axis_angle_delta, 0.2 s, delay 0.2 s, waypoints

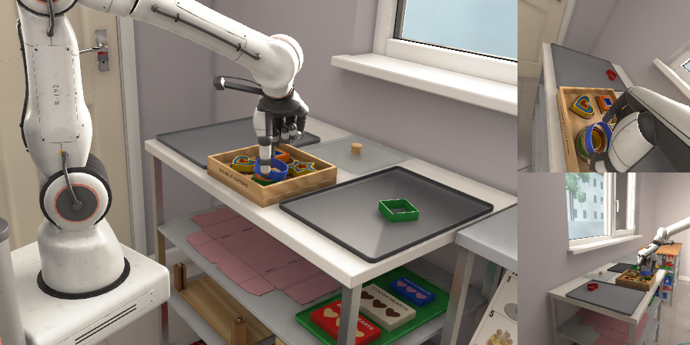R 490 -107 931, 2 2 -100, 86 51 2, 46, tips 21 20 177, 21 113 178, 9 62 101, -14 58 91, -30 55 82. Base. Camera -435 -804 1391, 72 57 -39, 63 -78 3

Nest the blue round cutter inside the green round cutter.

position: 0.0 -0.3 -0.2; rotation: -0.58 0.55 -0.60 1.2; gripper: 4.5; thumb: 0.0 0.1 0.0; index: 0.1 -0.1 0.0; middle: 0.0 0.0 0.1; ring: 0.0 0.0 -0.1; little: 0.0 0.0 0.1
base: 0.0 0.0 0.0
